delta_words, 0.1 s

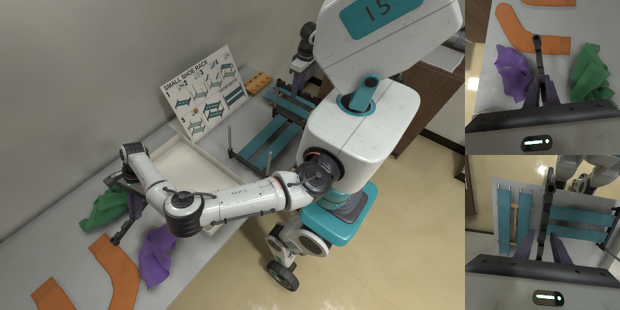R 266 742 872, -1 100 -1, -65 -1 -76, 42. L -358 842 356, -20 91 -36, -89 -1 46, 14. Base. Camera 960, -2 81 58, 100 2 0

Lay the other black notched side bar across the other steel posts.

R up 1 tipaway 0 L right 44 up 17 away 25 ccw 9 close 14 B500500500
